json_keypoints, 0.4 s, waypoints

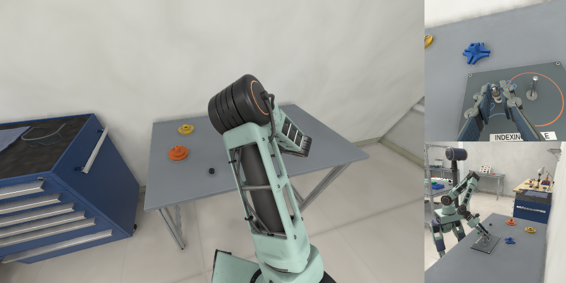R 598 83 56, 62 47 -63, 61 -79 0, 18. Base. Head 15 42. Camera 1 156 574, 72 19 -66, 25 -97 0
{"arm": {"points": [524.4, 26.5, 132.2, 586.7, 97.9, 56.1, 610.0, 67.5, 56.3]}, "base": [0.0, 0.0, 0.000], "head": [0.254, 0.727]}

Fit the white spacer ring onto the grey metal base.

{"arm": {"points": [524.5, 27.0, 111.5, 592.3, 91.1, 35.4, 604.4, 75.2, 35.5]}, "base": [0.0, 0.1, 0.000]}
